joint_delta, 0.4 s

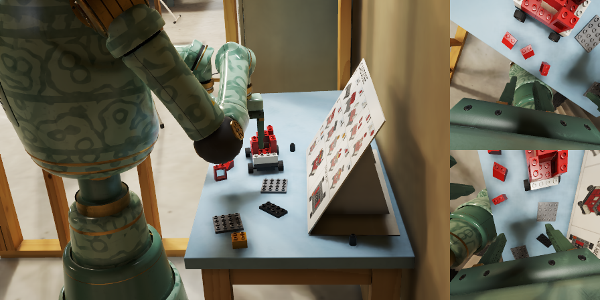R joints 30 14 -56 107 83 -138 43, 342 -55 866, 0 0 -100, 95 -32 0, 82. L joints 37 27 -72 115 81 -122 -69, 300 86 849, 0 1 -100, -11 -99 -1, 34. Torso joints 399. Base. Camera -141 -1209 1440, 32 85 -42, 92 -39 -8

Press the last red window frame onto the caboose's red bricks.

R348664504604330695342500 L491410487377427556447500 B500500500
